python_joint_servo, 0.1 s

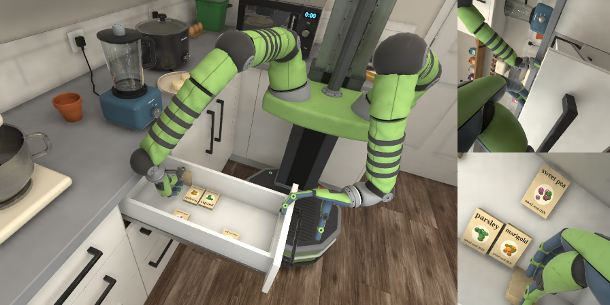R joints 2 72 -41 70 13 64 -27, 525 -439 63, -89 0 -45, 45 1 -89, 34, tips 15 16 147, 23 66 144, 6 65 144. L joints -34 76 -39 121 -42 -92 -26, 573 -1 101, 64 -37 -68, 2 89 -46, 118, tips 15 28 141, 23 -110 144, 6 -110 144. Torso joints 535. Camera 1079 -102 747, -72 -22 -65, -36 93 8
right.servo_j([0.031, 1.250, -0.718, 1.219, 0.223, 1.121, -0.469])
right.gripper.move(0.034)
right.move_thumb(0.015, 0.016, 0.147)
right.move_index(0.023, 0.066, 0.144)
right.move_middle(0.006, 0.065, 0.144)
left.servo_j([-0.594, 1.332, -0.675, 2.119, -0.728, -1.597, -0.452])
left.gripper.move(0.118)
left.move_thumb(0.015, 0.028, 0.141)
left.move_index(0.023, -0.110, 0.144)
left.move_middle(0.006, -0.110, 0.144)
torso.move(0.535)

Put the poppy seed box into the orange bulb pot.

right.servo_j([0.030, 1.247, -0.716, 1.227, 0.225, 1.105, -0.470])
right.gripper.move(0.033)
right.move_thumb(0.015, 0.017, 0.147)
right.move_index(0.024, 0.064, 0.144)
left.move_thumb(0.015, 0.027, 0.141)
left.move_index(0.023, -0.108, 0.144)
